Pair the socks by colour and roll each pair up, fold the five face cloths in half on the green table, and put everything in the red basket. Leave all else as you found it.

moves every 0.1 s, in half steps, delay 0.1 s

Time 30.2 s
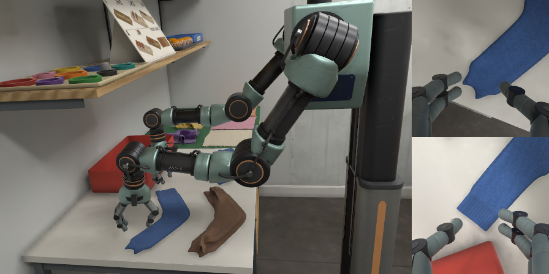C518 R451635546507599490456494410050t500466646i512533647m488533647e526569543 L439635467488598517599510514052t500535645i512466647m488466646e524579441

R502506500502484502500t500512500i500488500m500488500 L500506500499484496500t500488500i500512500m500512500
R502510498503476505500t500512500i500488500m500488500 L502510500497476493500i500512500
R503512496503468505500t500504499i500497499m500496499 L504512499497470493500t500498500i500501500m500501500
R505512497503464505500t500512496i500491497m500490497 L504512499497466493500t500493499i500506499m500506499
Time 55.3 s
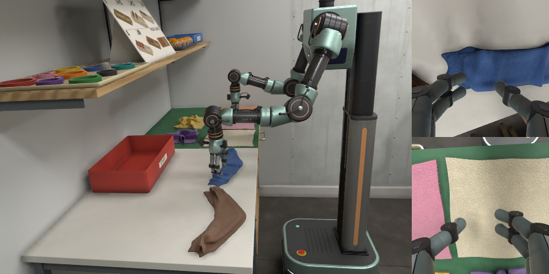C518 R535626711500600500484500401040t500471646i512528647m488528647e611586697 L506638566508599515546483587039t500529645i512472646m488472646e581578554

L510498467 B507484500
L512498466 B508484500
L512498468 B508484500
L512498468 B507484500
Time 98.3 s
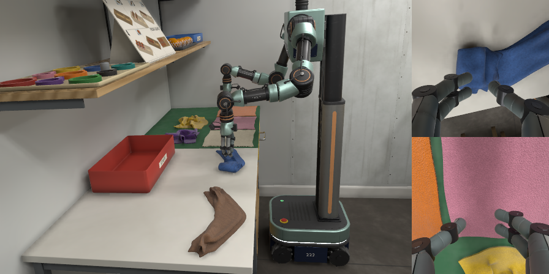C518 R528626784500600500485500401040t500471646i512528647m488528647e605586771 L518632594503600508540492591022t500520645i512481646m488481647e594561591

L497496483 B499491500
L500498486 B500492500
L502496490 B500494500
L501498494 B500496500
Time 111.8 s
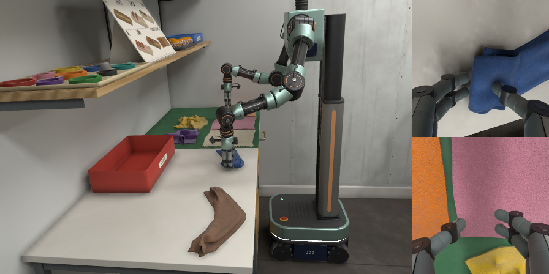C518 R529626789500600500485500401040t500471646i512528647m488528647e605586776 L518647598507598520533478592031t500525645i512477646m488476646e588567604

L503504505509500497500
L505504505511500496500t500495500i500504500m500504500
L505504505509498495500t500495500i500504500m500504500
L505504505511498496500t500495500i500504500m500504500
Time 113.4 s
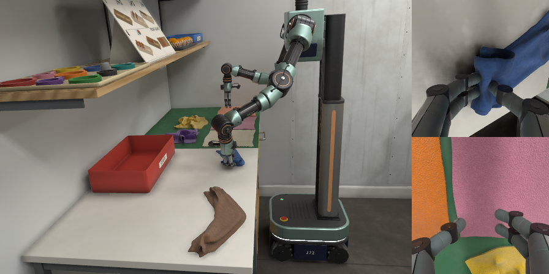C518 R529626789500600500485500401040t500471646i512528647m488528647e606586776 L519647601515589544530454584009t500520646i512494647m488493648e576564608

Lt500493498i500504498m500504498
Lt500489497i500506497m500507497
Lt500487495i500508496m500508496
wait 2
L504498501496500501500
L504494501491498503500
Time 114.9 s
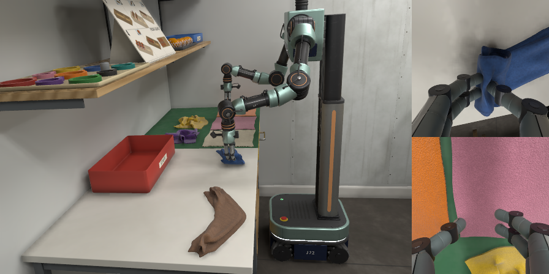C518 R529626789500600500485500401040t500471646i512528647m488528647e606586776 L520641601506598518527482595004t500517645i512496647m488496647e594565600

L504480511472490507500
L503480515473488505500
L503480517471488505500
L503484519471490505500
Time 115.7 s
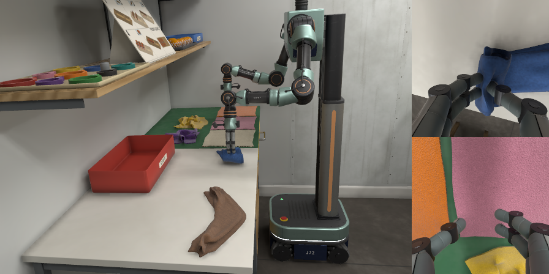C518 R529626789500600500485500401040t500471646i512528647m488528647e605586776 L520635605497597475513525596004t500517645i512496647m488496647e600574609

L503504529469488501500
L502504533469486501500
L504506533469488501500
L505508531469488501500
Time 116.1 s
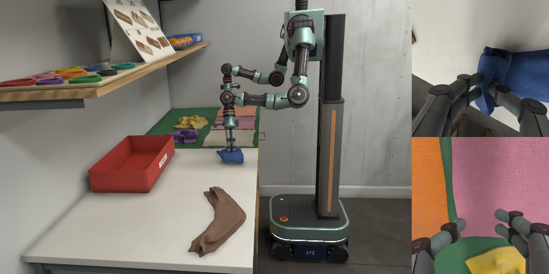C518 R529626789500600500485500401040t500471646i512528647m488528647e605586776 L520635611500588453502547588003t500516645i512496647m488496647e599584626

L505512531469490501500
L503514531471492501500
L503518527474494499500
L502520523476496498500
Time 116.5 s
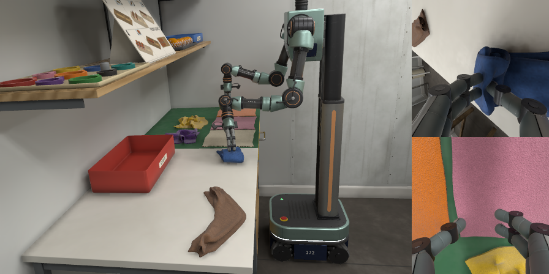C518 R529626789500600500485500401040t500471646i512528647m488528647e606586776 L521638617504576435496565576003t500516645i512496647m488496647e598588644

L503522519482496499500
L503518515486498500500
L503512509490500500500
L501506506494500501500
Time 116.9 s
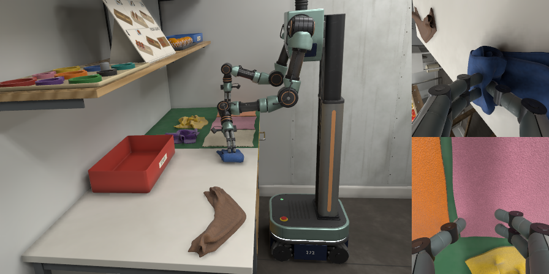C518 R529626789500600500485500401040t500471646i512528647m488528647e606586776 L521642621507566425495575566003t500516645i512496647m488496647e595589654

L502502502
hold
hold
hold
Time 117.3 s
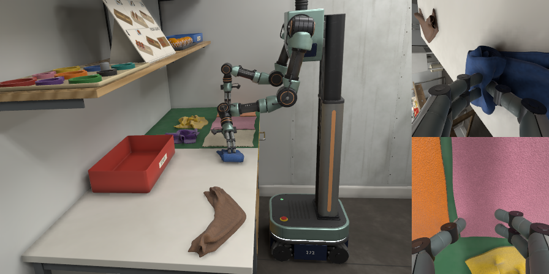C518 R529626789500600500485500401040t500471646i512528647m488528647e606586776 L521643622507564424495577564003t500516645i512496647m488496647e594588655

L501498504
L500500510498498500500
L500502514
L501502514498500500500
L503500509
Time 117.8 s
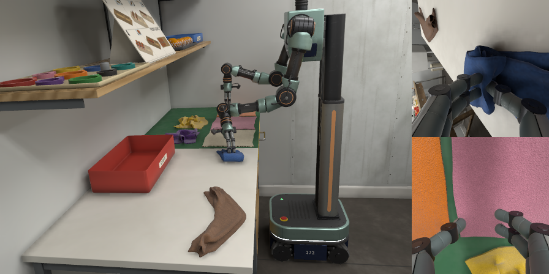C518 R529626789500600500485500401040t500471646i512528647m488528647e606586776 L521643624507564423494577563003t500516645i512496647m488496647e593588657

hold
hold
L502496500
L500494500504500503500t500494498i500502498m500502498
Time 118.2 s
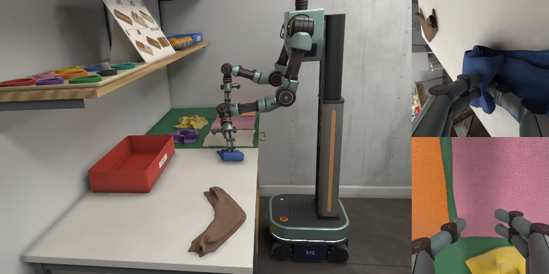C518 R529626789500600500485500401040t500471646i512528647m488528647e606586776 L521643625507563423495578563003t500516645i512496647m488496647e594588658

L502494500t500500499i500492499m500493499
L502494498504500501500t500504500i500486500m500487500
L502494498504500501500i500487500m500487500
L500494498504500501500t500504501m500490500
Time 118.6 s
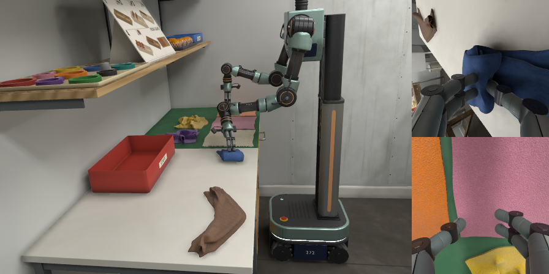C518 R529626789500600500485500401040t500471646i512528647m488528647e606586776 L521643625506565425494576565013t500518645i512487647m488487646e594588657

Lm500495500
Li500499500m500499500
hold
hold
L501498504508500501500
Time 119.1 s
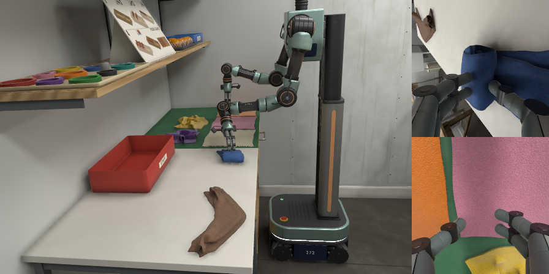C518 R529626789500600500485500401040t500471646i512528647m488528647e606586776 L521642625506566425494575566022t500520646i512481647m488481647e595588657

L503498509516500503500
L502498513524500502500
L501498516530500501500
L499498518534500502500
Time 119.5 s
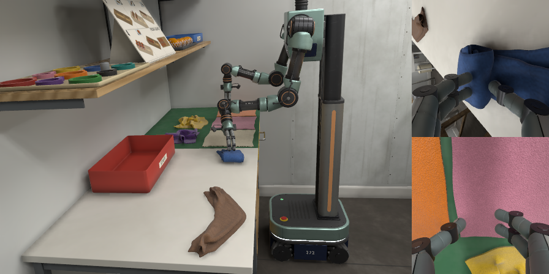C518 R529626789500600500485500401040t500471646i512528647m488528647e606586776 L521642627506574432493568573022t500520646i512481647m488481647e596589655

L500498520534500504500
L500494522532498504500
L500492522534498504500
L499488516534500502500
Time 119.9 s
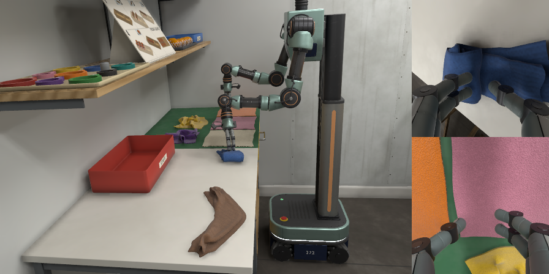C518 R529626789500600500485500401040t500471646i512528647m488528647e606586776 L520642632504588452492548587022t500520646i512481647m488481647e597589648

L501484508534500502500
L500474500530500503500
L503464496526500503500
L503460494524500502500
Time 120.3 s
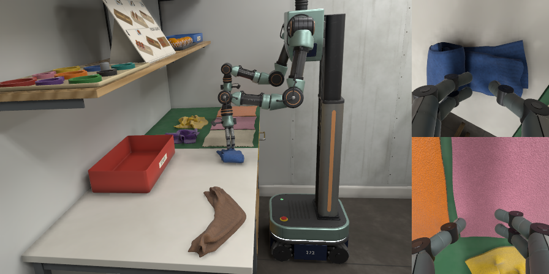C518 R529626789500600500485500401040t500471646i512528647m488528647e606586776 L520639634502597474491526596022t500520646i512481647m488481647e597587637

L504462491524500502500
L503468482526504501500
L503474474528508501500
L504482466526510501500
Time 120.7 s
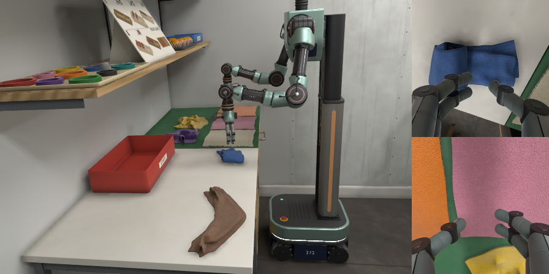C518 R529626789500600500485500401040t500471646i512528647m488528647e606586776 L520632633501600491492509599022t500520646i512481647m488481647e598581622

L507490463522510500500
L507494461518508501500
L505494462516506501500
L503494472512506500500
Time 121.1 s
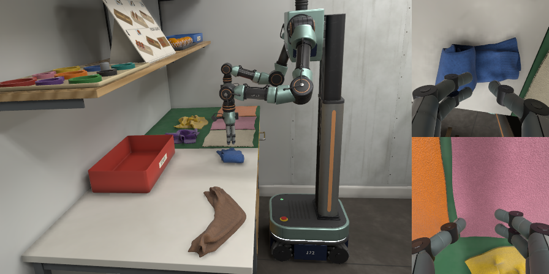C518 R529626789500600500485500401040t500471646i512528647m488528647e606586776 L521630626500600506498494600022t500520646i512481647m488481647e599571605

L503496482
L503498492502502500500
hold
hold
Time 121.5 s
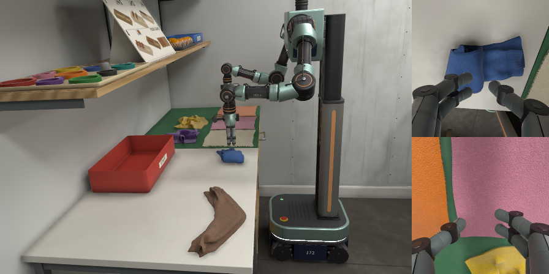C518 R529626789500600500485500401040t500471646i512528647m488528647e606586776 L521629621501599513501487599022t500520646i512481647m488481647e599566600

hold
L501500492502502500500t500506500i500494500m500493500
L501502484504504501500
L503506474506508501500
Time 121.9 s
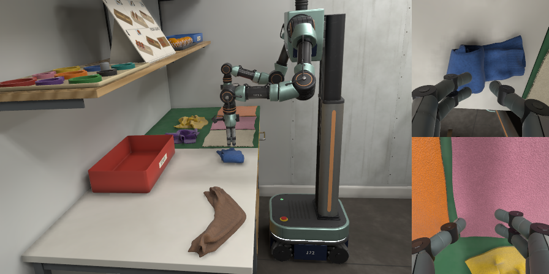C518 R529626789500600500485500401040t500471646i512528647m488528647e605586776 L521630620501599514503486599027t500523646i512479647m488478647e599566599

L504510468506510499500
L502512466508512499500
L500516467510514500500
L501522470510516500500
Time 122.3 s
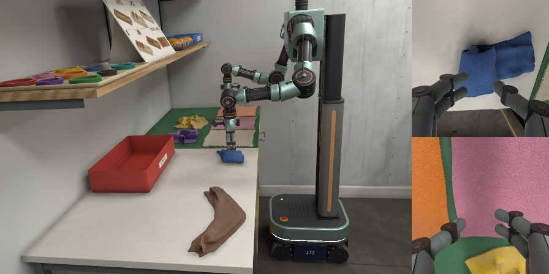C518 R529626789500600500485500401040t500471646i512528647m488528647e606586776 L521632613502598520510480597034t500526646i512475647m488474647e599563597

L500526476510516500500
L502532486508512499500
L503534496504508501500
L502534500
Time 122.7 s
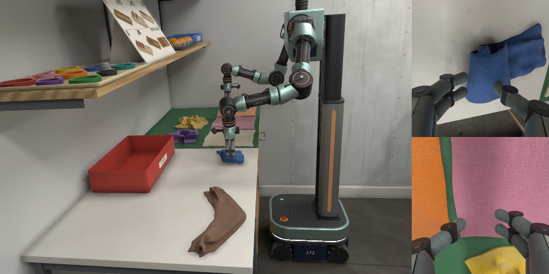C518 R529626789500600500485500401040t500471646i512528647m488528647e606586776 L521639609505596526520473594034t500526646i512475647m488474647e596564599

L502530502500500500500
L502524500
L502518500
L502512500
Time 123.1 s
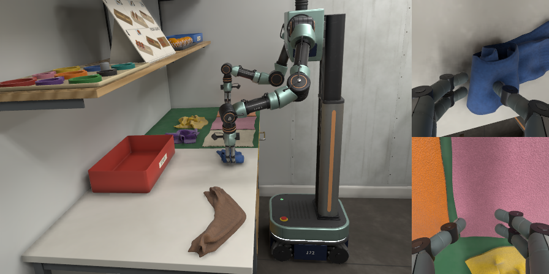C518 R529626789500600500485500401040t500471646i512528647m488528647e606586776 L521645609506596527520473594034t500526646i512475647m488474647e594567602

L504506503t500501500
L502502502
hold
hold
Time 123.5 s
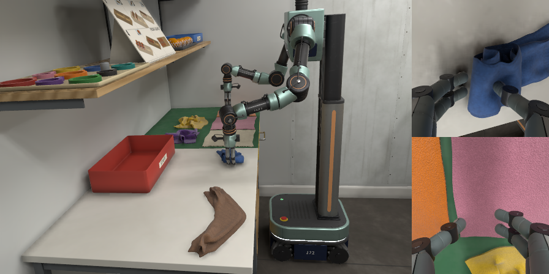C518 R529626789500600500485500401040t500471646i512528647m488528647e606586776 L521647609505596527520473594035t500527646i512475647m488474647e594568604

hold
L504498503504500499500t500495500i500505500m500505500
L503498505511500498500
L503498505513500498500t500495500i500505500m500505500
L502500502513500498500t500495500i500505500m500505500
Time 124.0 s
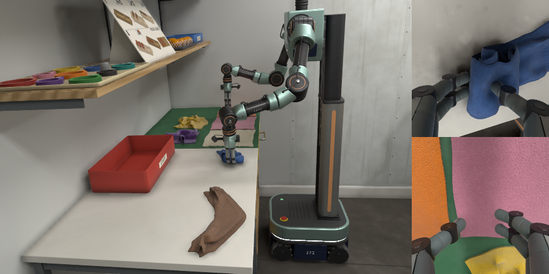C518 R529626789500600500485500401040t500471646i512528647m488528647e606586776 L521647609507595531520468593027t500523646i512479647m488478647e593568604

L502500502513500496500t500495500i500505500m500505500
L503500505515500497500t500495500i500505500m500505500
L503498505514500499500t500494500i500506500m500505500
L504498503513500498500t500494500i500506500m500505500
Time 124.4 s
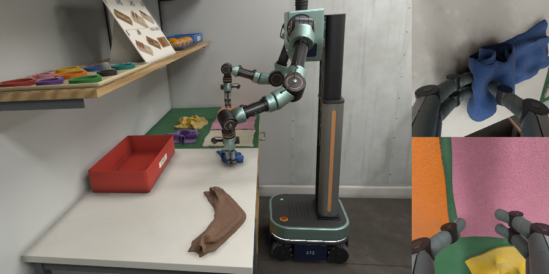C518 R529626789500600500485500401040t500471646i512528647m488528647e606586776 L521647610508591540519459589019t500519646i512483647m488482647e590568605

L503498505513500496500t500494500i500506500m500505500
L503500505513500496500t500493499i500506499m500506499
L501500504513500498500t500492499i500507499m500506500
L503500505513500498500t500498499i500507499m500506500
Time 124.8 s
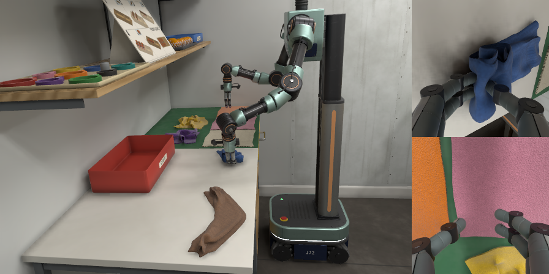C518 R529626789500600500485500401040t500471646i512528647m488528647e606586776 L521647610511586549518449584010t500515647i512488647m488487647e586567606

L503500507513500498500i500507499
L503500507513500496500i500502499m500507499
L503500505513500496500m500508499
L501498504513500498500
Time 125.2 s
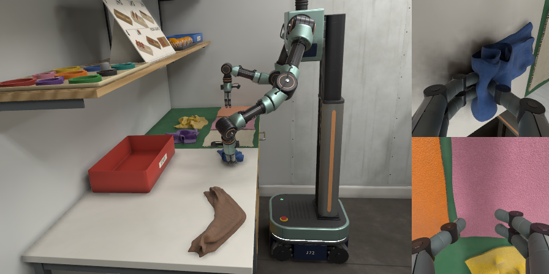C518 R529626789500600500485500401040t500471646i512528647m488528647e606586776 L522647611512581558517441579010t500518647i512490648m488491648e581567608

L501498504513500498500m500508499
L503498505513500498500t500494498i500504499m500504498
L503498505509502497500t500490497i500507498m500506497
Lt500487495i500509497m500508496
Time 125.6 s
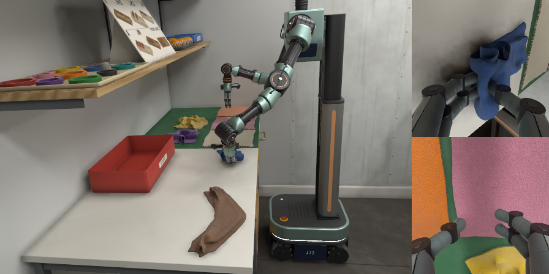C518 R529626789500600500485500401040t500471646i512528647m488528647e606586776 L522647612514575565516434573009t500518647i512489647m488493648e574564611

L502496502500500500500t500486495m500509496
Li500508497
Lt500487495
hold
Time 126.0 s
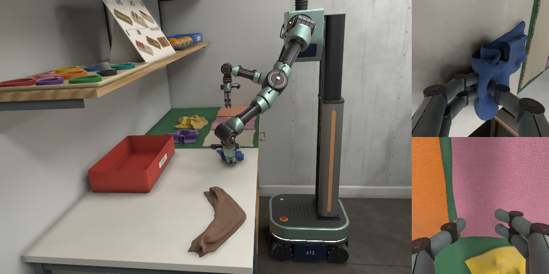C518 R529626789500600500485500401040t500471646i512528647m488528647e606586776 L522647612514574566516433573007t500516647i512491647m488493648e571564611

hold
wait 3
L504496503
hold
hold
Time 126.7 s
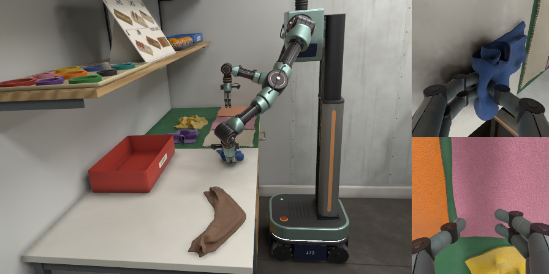C518 R529626789500600500485500401040t500471646i512528647m488528647e606586776 L522647612514574565516433573007t500516647i512491647m488493648e572564611

hold
hold
L502496502496500501500
L502492502491498503500
L504488503485498503500
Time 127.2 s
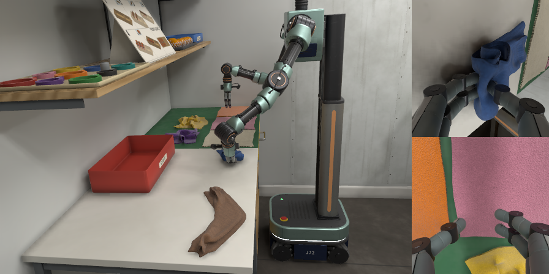C518 R529626789500600500485500401040t500471646i512528647m488528647e606586776 L522647612514575565516434573007t500516647i512491647m488493648e573564611

L504482503479498502500
L503480505475496504500
L503478505473496505500
L503478505470496507500
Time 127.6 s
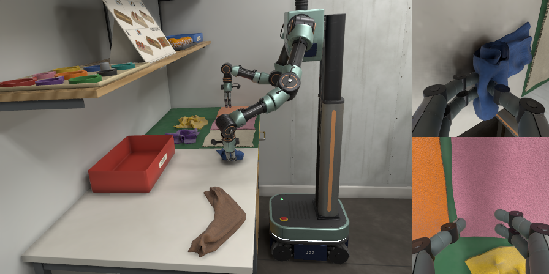C518 R529626789500600500485500401040t500471646i512528647m488528647e606586776 L522644612511584553516446582007t500516647i512491647m488493648e586567606

L503478505470496507500
L503480505468496507500
L503480505471496505500
L503482507471496505500
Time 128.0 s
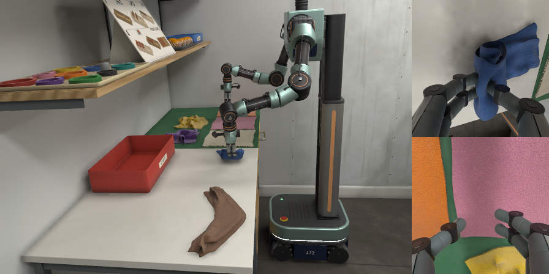C518 R529626789500600500485500401040t500471646i512528647m488528647e606586776 L522641612506594533515466593007t500516646i512491647m488493648e596566600

L501482504471496505500
L501482504469496505500
L503482507469494505500
L502482511469492503500
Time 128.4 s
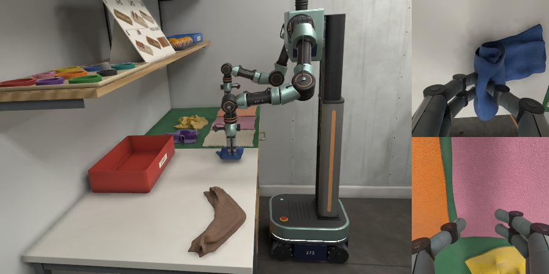C518 R529626789500600500485500401040t500471646i512528647m488528647e605586776 L522638613502599512513488598007t500515646i512490647m488493648e599567600

L501482514471490501500
L500482520471488501500
L500482524469488503500
L499484526469488503500
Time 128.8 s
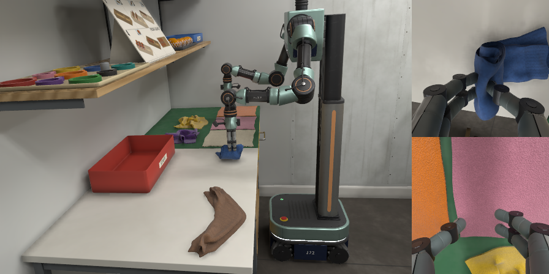C518 R529626789500600500485500401040t500471646i512528647m488528647e605586776 L522634615500600490506509599006t500515646i512490647m488492648e600572607

L499490526469488501500
L499494528469488501500
L501498531470488499500
L500500533470488497500
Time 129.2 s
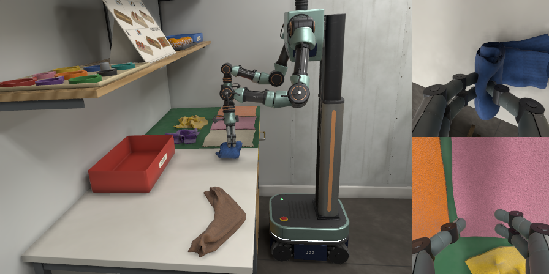C518 R529626789500600500485500401040t500471646i512528647m488528647e605586776 L521632620501595469497531595006t500515646i512490647m488492648e599582622

L500504535472488497500
L498506536472488497500
L498506536472488497500
L498508534472490497500
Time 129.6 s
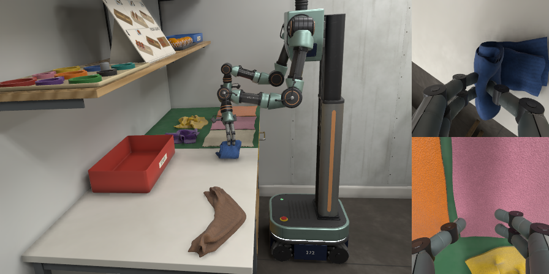C518 R529626789500600500485500401040t500471646i512528647m488528647e606586776 L521633626506587451490549586006t500515646i512490647m488492648e596588643

L498510532476492498500
L499514530480494498500
L499518526484496499500
L500522524486496498500
